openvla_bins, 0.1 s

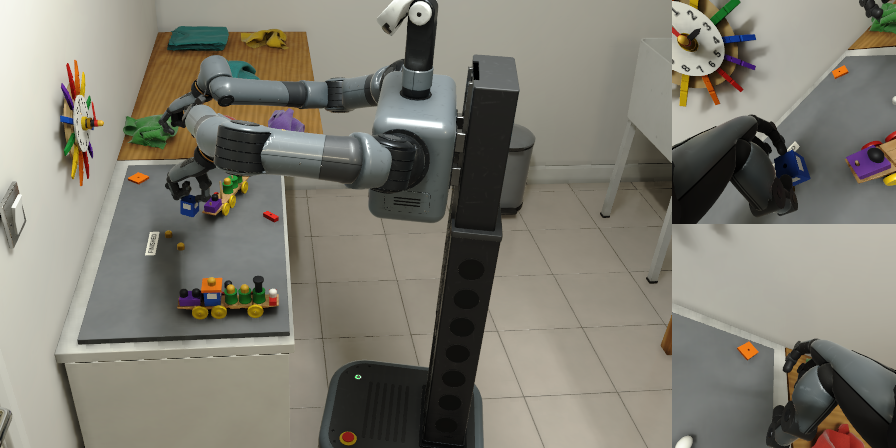R -420 -246 2039, -2 83 56, -95 -20 26, 30, tips 17 15 108, 27 78 109, 6 43 75, -13 41 66. L -356 -56 1782, -2 83 55, 99 8 -8, 16, tips 16 -23 108, 26 -67 110, 6 -45 63, -14 -42 56. Base. Camera 1073, 3 -83 -55

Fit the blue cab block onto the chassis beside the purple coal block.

128 128 128 128 128 128 80 128 128 128 128 128 128 128 128 128 128 128 128 135 116 141 128 129 128 3 128 128 128 128 128 128 128 128 128 128 128 128 128 128 128
